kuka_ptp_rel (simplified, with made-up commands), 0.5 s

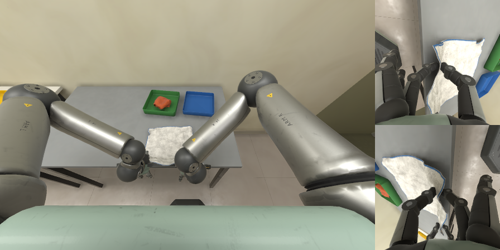R joints 90 -3 -124 127 -73 -48 39, 365 13 61, 47 16 -87, -88 1 -47, 0, tips 0 -9 146, 23 88 141, 0 4 148, -23 88 141. L joints 88 34 -131 140 -76 -58 18, 370 211 59, 47 6 -88, 88 -3 47, 0, tips 0 13 145, 23 -81 143, 0 -4 148, -23 -79 145. Torso joints 776. Base. Head 0 53. Camera 129 0 694, 60 0 -80, 0 -100 0

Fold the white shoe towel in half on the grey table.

R: PTP_REL {A1 17.04, A2 4.53, A3 11.50, A4 -1.18, A5 4.04, A6 28.34, A7 0.61}
L: PTP_REL {A1 17.74, A2 12.42, A3 10.62, A4 -1.46, A5 3.11, A6 31.24, A7 -26.55}
L: GRIP(0.5)
L: SET_index({index_x 0.0, index_y 1.3, index_z 0.7})
SET_torso({t1 1.1})
